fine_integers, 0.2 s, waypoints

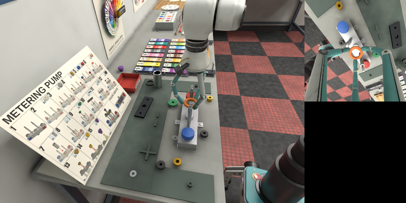R 466 78 119, 0 0 -100, 62 -78 0, 44, tips 0 -26 199, 26 15 199, -26 15 199. Base. Camera 396 558 550, 31 -68 -66, -93 -36 -7
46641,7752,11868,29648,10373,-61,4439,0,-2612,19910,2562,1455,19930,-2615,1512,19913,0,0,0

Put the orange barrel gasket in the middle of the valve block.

46632,7734,8072,29672,10385,3,2992,0,-1603,19673,1140,690,19591,-1217,743,19573,20,7,-2
